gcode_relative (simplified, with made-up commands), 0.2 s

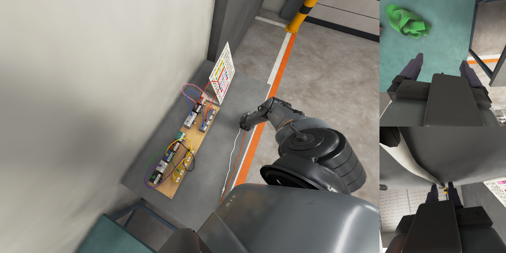R 194 -732 18, 19 -80 -57, 97 23 0, 28. L 167 627 222, 0 0 -100, 0 -100 0, 94. Base. Head -45 68. Camera 200 -40 976, 26 -26 -93, -71 -71 0

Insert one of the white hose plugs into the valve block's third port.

T1 G91 G1 X0.0 Y0.0 Z0.0 A0.0 B0.0 C0.0 S0.0
